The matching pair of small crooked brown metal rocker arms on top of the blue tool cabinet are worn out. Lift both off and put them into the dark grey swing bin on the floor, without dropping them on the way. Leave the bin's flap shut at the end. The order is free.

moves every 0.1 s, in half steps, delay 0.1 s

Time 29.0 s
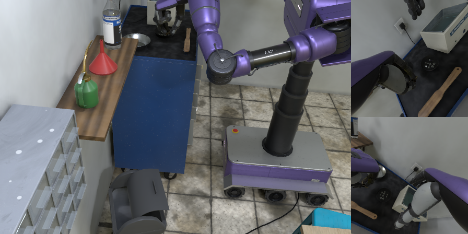C539 R509661741500600500400500508168t526481716i537682718m507683719r478684713l451681680e594631841 L501701677498600501593503464011t527438717i542402719m511400719r483425598l461427589e561685557

L510518394498488496500
L508520394496488496500e532514425
L504524392496486496500e534510427
L500528392496486494500e538514429
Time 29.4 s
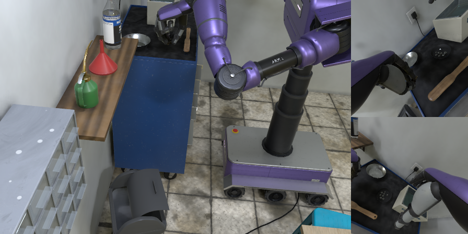C539 R508661741500600500400500508168t526481716i537682718m507683719r478684713l451681680e594631841 L503705654496600502596504473011t526438717i541402720m511400719r483424598l461427589e570689537

L498534394496488494500
L494536398496488496500
L492540400496486498500
L490544400496486498500
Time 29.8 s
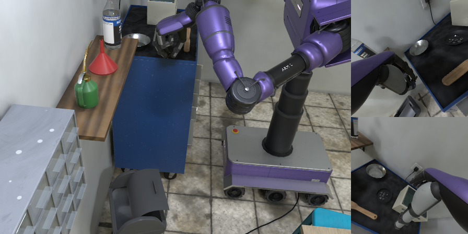C539 R508661741500600500400500508168t526481716i537682718m507683719r478684713l451681680e594631841 L502713631497600501598503482011t526438717i541402720m511400719r483424598l461427589e582693520

L486546402498488498500
L484548404498486498500e547510449
L482552408496486500500
L480554410496486502500
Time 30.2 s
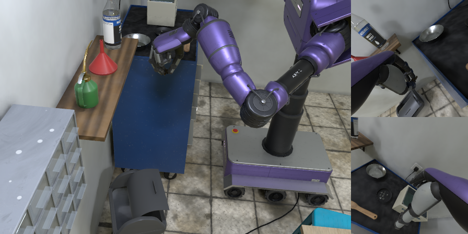C539 R508661741500600500400500508168t526481716i537682718m507683719r478684713l451681680e594631841 L498724609498600500600502492011t526438717i541402720m511400719r483424598l461427589e595695506

L478558414498486502500
L474560415500486502500
L472562417498486502500
L470564421498486502500
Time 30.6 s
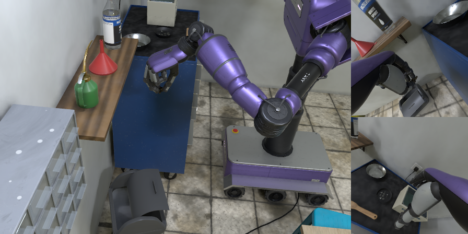C539 R508661741500600500400500508168t526481716i537682718m507683719r478684713l451681680e594631841 L493737590499600500600501502011t526438717i541402720m511400719r483424598l461427589e605697498

L468566425498486504500e522516490
L466568425498486504500
L466568429500486504500
L465570431500486506500
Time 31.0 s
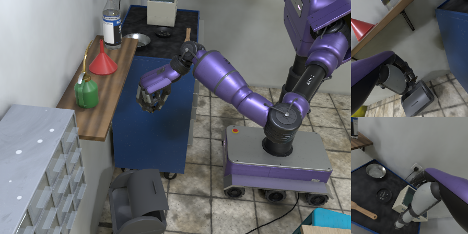C539 R508661741500600500400500508168t526481716i537682718m507683719r478684713l451681680e594631841 L485753573499600499599501512011t526438717i541402720m511400719r483424598l461427589e611699494

L463572433498486506500
L463574435498486506500
L461574439498486506500
L459576441498486506500e489532524
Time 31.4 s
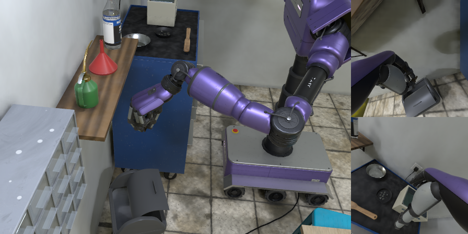C539 R508661741500600500400500508168t526481716i537682718m507683719r478684713l451681680e594631841 L476770558499600499598501521011t526438717i541402720m511400719r483424598l461427589e613704495

L457574443498484508500
L457576443498484508500
L459578447498486508500
L457578447498486508500
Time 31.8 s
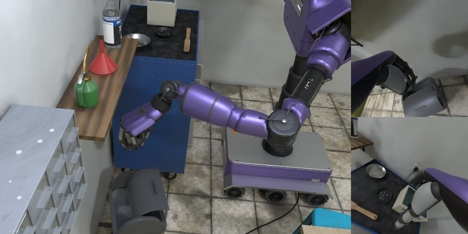C539 R508661741500600500400500508168t526481716i537682718m507683719r478684713l451681680e594631841 L466787545499600500595501531011t526438717i541402720m511400719r483424598l461427589e611709500

L455576449498486508500
L455576449496486508500e467538555
L455578449496486510500e463536557
L457578451496486510500e461538565
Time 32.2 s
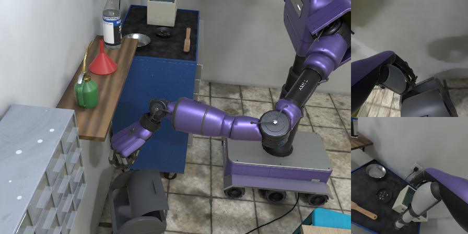C539 R508661741500600500400500508168t526481716i537682718m507683719r478684713l451681680e594631841 L456805533499600500592500540011t526438717i541402720m511400719r483424598l461427589e605715508

L463582457494486510500e462540571
L469586465494488510500
L484580480494492510500
L494564494
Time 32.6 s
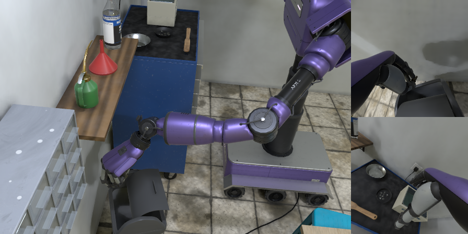C539 R508661741500600500400500508168t526481716i537682718m507683719r478684713l451681680e594631841 L447825523500600501588500547011t526438717i541402720m511400719r483424598l461427589e598721520

L500534500
hold
L502496504
hold
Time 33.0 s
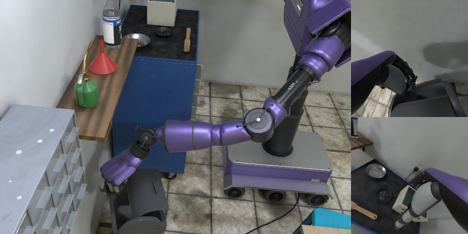C539 R508661741500600500400500508168t526481716i537682718m507683719r478684713l451681680e594631841 L447831522496600499588505548011t526438717i541402720m511400719r483424598l461427589e599724521

L502504502
L506520504
L510540504
L512558504
